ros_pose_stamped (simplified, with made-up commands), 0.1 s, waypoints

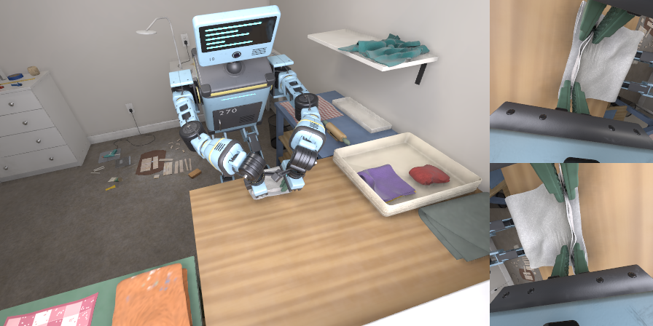R 608 -35 784, -33 19 -92, 94 0 -34, 11. L 621 58 783, -34 -18 -92, -94 2 34, 6. Base. Camera 1275 -209 1488, -77 14 -63, 25 96 -8
right_pose: {position: {x: 0.6084, y: -0.0346, z: 0.7839}, orientation: {x: -0.707, y: -0.680, z: 0.053, w: 0.189}}
right_gripper: {position: 0.0110}
left_pose: {position: {x: 0.6208, y: 0.0583, z: 0.7834}, orientation: {x: 0.699, y: -0.687, z: -0.058, w: 0.189}}
left_gripper: {position: 0.0058}
base: {forward: 0.0000, left: 0.0000, turn_left: 0.000}

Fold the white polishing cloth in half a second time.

right_pose: {position: {x: 0.6082, y: -0.0342, z: 0.7841}, orientation: {x: -0.707, y: -0.680, z: 0.053, w: 0.189}}
right_gripper: {position: 0.0127}
left_pose: {position: {x: 0.6214, y: 0.0588, z: 0.7830}, orientation: {x: 0.699, y: -0.688, z: -0.057, w: 0.185}}
left_gripper: {position: 0.0128}
base: {forward: 0.0005, left: 0.0001, turn_left: 0.000}
